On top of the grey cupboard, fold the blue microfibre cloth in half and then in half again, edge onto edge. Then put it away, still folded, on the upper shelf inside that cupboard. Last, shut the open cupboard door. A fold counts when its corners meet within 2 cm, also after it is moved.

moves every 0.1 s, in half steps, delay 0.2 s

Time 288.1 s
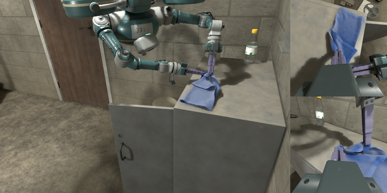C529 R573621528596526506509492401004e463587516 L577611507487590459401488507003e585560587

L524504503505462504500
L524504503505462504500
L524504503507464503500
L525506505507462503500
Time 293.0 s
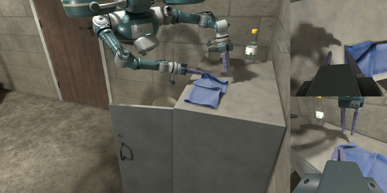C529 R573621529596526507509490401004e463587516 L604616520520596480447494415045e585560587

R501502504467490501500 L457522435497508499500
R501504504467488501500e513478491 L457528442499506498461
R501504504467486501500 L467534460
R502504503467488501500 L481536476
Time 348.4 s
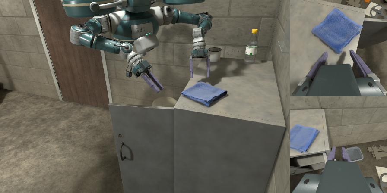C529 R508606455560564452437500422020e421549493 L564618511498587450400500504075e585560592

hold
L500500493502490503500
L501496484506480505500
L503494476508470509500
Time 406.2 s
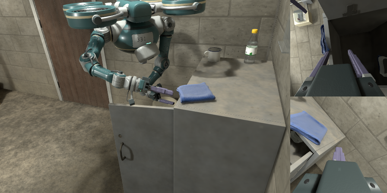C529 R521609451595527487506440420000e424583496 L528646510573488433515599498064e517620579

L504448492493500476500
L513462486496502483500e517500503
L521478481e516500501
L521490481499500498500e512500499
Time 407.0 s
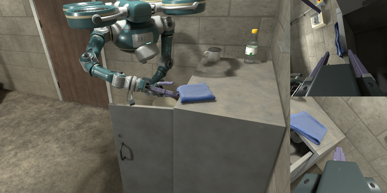C529 R521609451595527487506440420000e424583496 L531631505568467434536593491064e523621578

L514498488
L514498488
L512498489
hold
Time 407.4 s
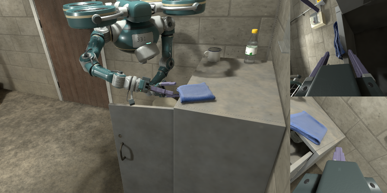C529 R521609451595527487506440420000e424583496 L534631503568467434536593491064e525620577

L503500498
hold
hold
L502494499
L504490499
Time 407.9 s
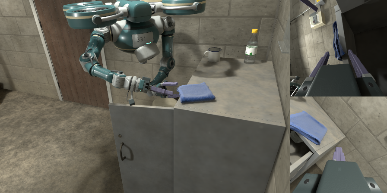C529 R521609451595527487506440420000e424583496 L536631501568467434536593491064e526620576

L504488499
L502488499
L498492501
L497494502
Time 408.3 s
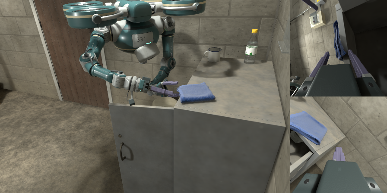C529 R521609451595527487506440420000e424583496 L536629501568467434536593491064e527620577

L494496502
L492494503
L492494503
L493494505
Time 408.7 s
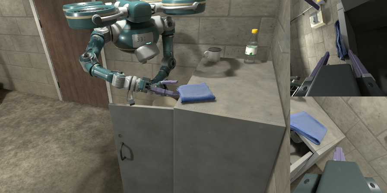C529 R521609451595527487506440420000e424583496 L536628502568467434536593491064e528621577

L494494502
L496492501
L496492501
L498494501
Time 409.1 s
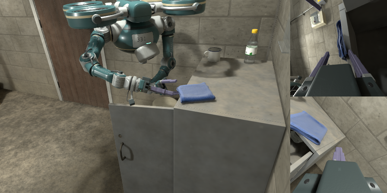C529 R521609451595527487506440420000e424583496 L535627502568467434536593491064e527621578

hold
hold
hold
L502500499502500499500
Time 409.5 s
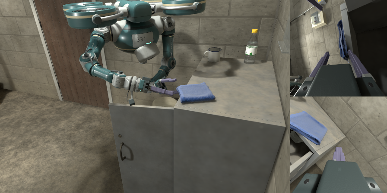C529 R521609451595527487506440420000e424583496 L534625502568467434536593491064e527621578

L503500498
L505498497
L504498495
L504498495
L504498495
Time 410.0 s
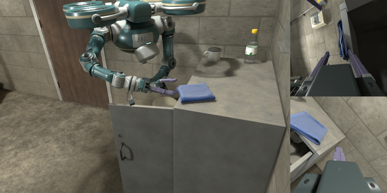C529 R521609451595527487506440420000e424583496 L535625502568467434537593492064e528621578

hold
L502498499
hold
hold
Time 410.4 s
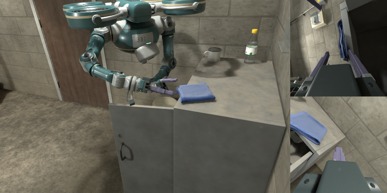C529 R521609451595527487506440420000e424583496 L535625501568467434537593492064e528621578

hold
L500498500498502501490
L500498500498502501480
L502504499
L504510499500500500471
L506512498
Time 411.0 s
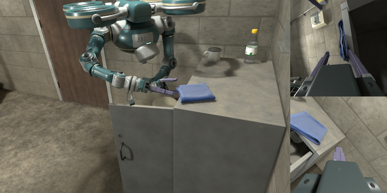C529 R521609451595527487506440420000e424583496 L535624501567467434536593491061e529621578

L504510499500500500479
L504510499
L504512499500500500490
L503512498
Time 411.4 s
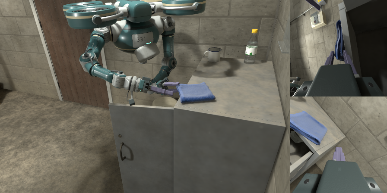C529 R521609451595527487506440420000e424583496 L536627501567467434536593491027e529621578

L503510498500500500490
L503508498500500500490
L504508499500500500495
L504508499
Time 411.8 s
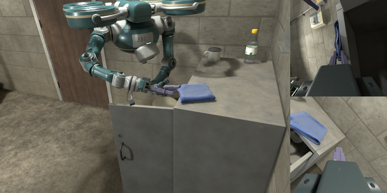C529 R521609451595527487506440420000e424583496 L537629501567467434536593491012e528620577

L503508501500500500495
L502506499500500500495
L502506499
hold
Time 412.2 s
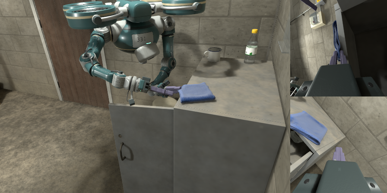C529 R521609451595527487506440420000e424583496 L538630500567467434537593491009e528620576

hold
hold
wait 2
L500496500498500511500
L502492499495500521500
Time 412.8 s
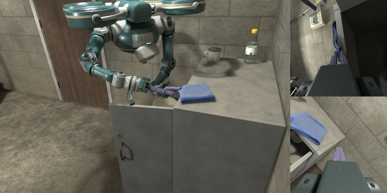C529 R521609451595527487506440420000e424583496 L538631500567467434537593490009e527620576

L502490499492502527500
L502488496493502529500
L504486495502500530500
L507486493512500528500
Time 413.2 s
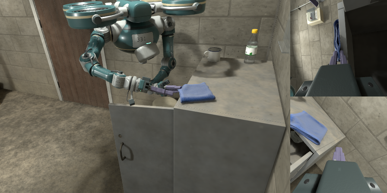C529 R521609451595527487506440420000e424583496 L538629500571473434524596487009e528620577

L507486493518500526500
L505488494518502519500
L502492496511502512500
hold
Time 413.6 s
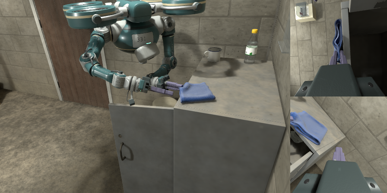C529 R521609451595527487506440420000e424583496 L539626499574492433506600495009e530621581

L502500499501500502500
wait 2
R500498500 L500498500
R500490500e500490500 L500490500e502488496
R500478500e500478500 L500478500e502476496
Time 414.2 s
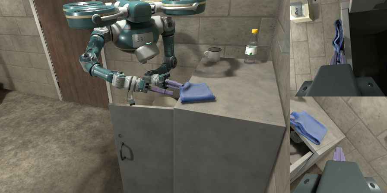C529 R521609451595527487506440420000e424583496 L539626498574497432503600498009e530621582

R500466500e501466502 L500466500e501464497
R500456500e500458500 L500456500501500502500e499458498
R500446500e499448498 L500446500e500454500
R500442500e498446497 L500444500e500454500
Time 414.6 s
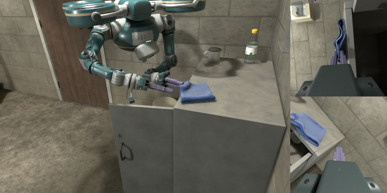C529 R521605451595527487506440420000e424579496 L540622498574497432503600498009e531617581

R500448500e499450498 L500448500e500454500
R501454502e500454500 L500454500e499454498
R500456500e500454500 L500454500e499454498
R500452500e500454500 L500452500e499454498
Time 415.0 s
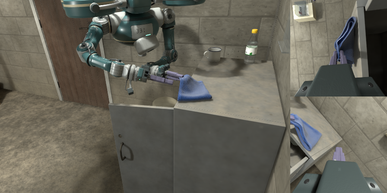C529 R521594451595527487506440420000e424569496 L539612498574498432502600499009e531608581

R500454500e500456500 L500454500e497454499
R500454500e500454500 L500454500e499454498
R500458500e503456501 L500458500e499454498
R500456500e500454500 L500456500e499454498
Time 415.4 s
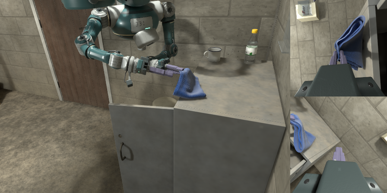C529 R521585451595527487506440420000e424560496 L540602498574497432502600498009e531599581

R501454502e500454500 L500454500e499454498
R500452500e500454500 L500452500e499454498
R500454500e500456500 L500454500e499454498
R500456500e500456500 L500456500e497454499
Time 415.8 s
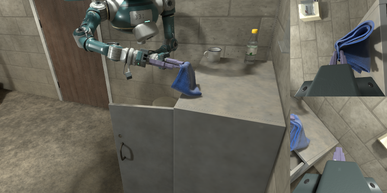C529 R521577451595527487506440420000e424551496 L539594498574497432502600498009e531590581

R500454500e500452500 L500454500e498454501
R500454500e500452500 L500454500e499454498
R500454500e500454500 L500454500e499454498
R500460500e503458501 L500460500e499454498
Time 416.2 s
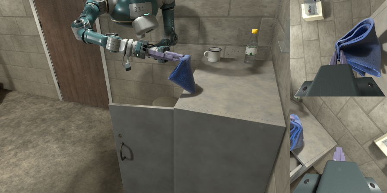C529 R521568451595527487506440420000e424542496 L539585498574497432502600498009e531581581

R500468500e504464502 L500468500e497454499
R500482500e504476502 L500480500e499470498
Re501490502 L500492500500500500500
hold
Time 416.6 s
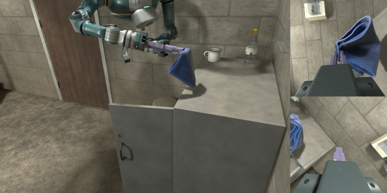C529 R521560451595527487506440420000e424534496 L539577498574497432502600498009e531573581

hold
hold
hold
hold
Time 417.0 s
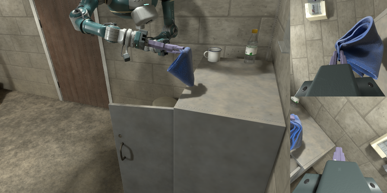C529 R521559451595527487506440420000e424533496 L539576498574497432502600498009e531571581

hold
hold
hold
hold
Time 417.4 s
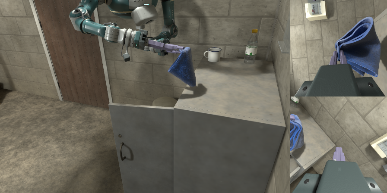C529 R521559451595527487506440420000e424533496 L539576498574497432502600498009e531571581

hold
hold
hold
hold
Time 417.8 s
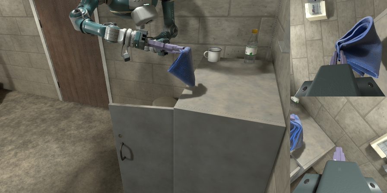C529 R521559451595527487506440420000e424533496 L539576498574497432502600498009e531571581

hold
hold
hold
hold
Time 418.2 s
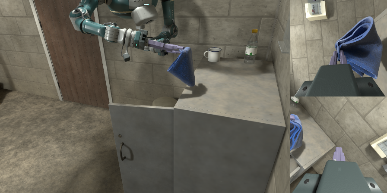C529 R521559451595527487506440420000e424533496 L539576498574497432502600498009e531571581

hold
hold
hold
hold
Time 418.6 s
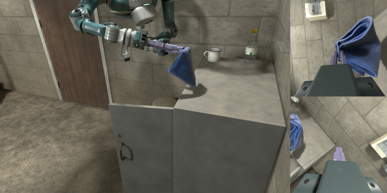C529 R521559451595527487506440420000e424533496 L539576498574497432502600498009e531571581

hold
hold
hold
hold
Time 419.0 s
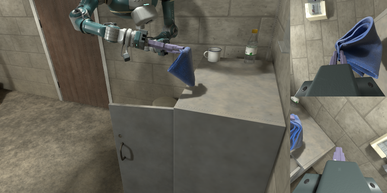C529 R521559451595527487506440420000e424533496 L539576498574497432502600498009e531571581

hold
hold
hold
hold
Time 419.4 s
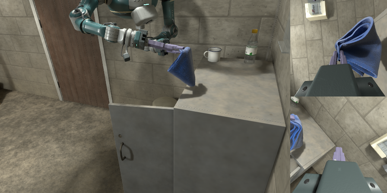C529 R521559451595527487506440420000e424533496 L539576498574497432502600498009e531571581

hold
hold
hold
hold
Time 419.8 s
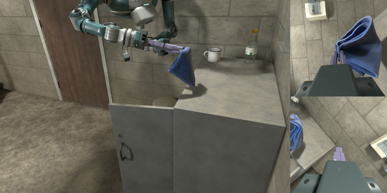C529 R521559451595527487506440420000e424533496 L539576498574497432502600498009e531571581

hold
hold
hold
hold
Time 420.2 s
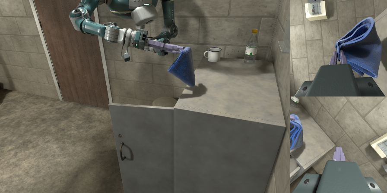C529 R521559451595527487506440420000e424533496 L539576498574497432502600498009e531571581

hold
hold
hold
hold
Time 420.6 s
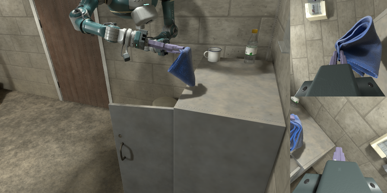C529 R521559451595527487506440420000e424533496 L539576498574497432502600498009e531571581

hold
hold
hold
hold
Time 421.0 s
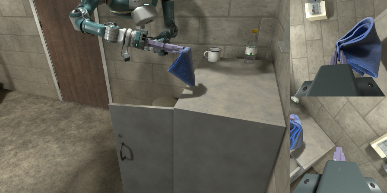C529 R521559451595527487506440420000e424533496 L539576498574497432502600498009e531571581

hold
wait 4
L498500501
L494500502501500502500
L488498504
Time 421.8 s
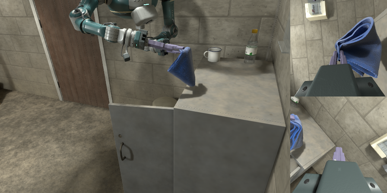C529 R521559451595527487506440420000e424533496 L539576498574497432502600498009e531571581

L483498504502500503500
L480500506503500505500
L476502507505500507500
L471504508506500505500
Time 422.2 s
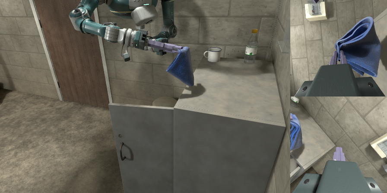C529 R521559451595527487506440420000e424533496 L537576499574499432501600499009e530571581

L469506507506498505500
L467508508507500507500
L465510509506500508500
L465512509506500508500
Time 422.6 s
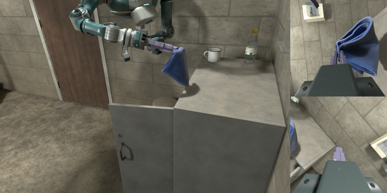C529 R521559451595527487506440420000e424533496 L532576500574504433497600503009e525571582

L464512508507500507500
L467514506507500507500
L471514508507500507500
L476516507505500507500
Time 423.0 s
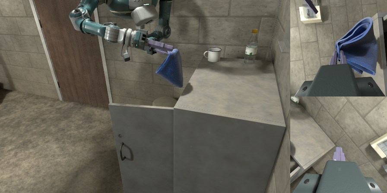C529 R521559451595527487506440420000e424533496 L525579502574511433492599507009e520571582

L480516506505500507500
L483516504503500505500
L488514504505500504500
L492510503
